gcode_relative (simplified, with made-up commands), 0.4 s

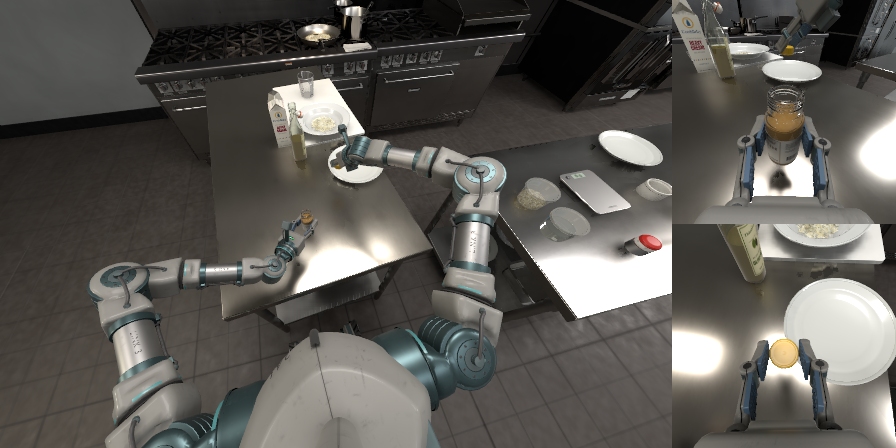R 709 -244 138, 66 10 -74, 13 -99 -1, 38. L 512 -63 89, 73 -65 -21, -66 -75 0, 41. Base. Head -18 58. Camera 77 -23 750, 50 -17 -85, -31 -95 0

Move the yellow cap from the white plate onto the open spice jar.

T1 G91 G1 X-50.8 Y64.1 Z37.2 A0.0 B-0.1 C9.5 S27.1
T2 G91 G1 X0.0 Y-0.3 Z0.2 A0.1 B0.1 C0.1 S29.9
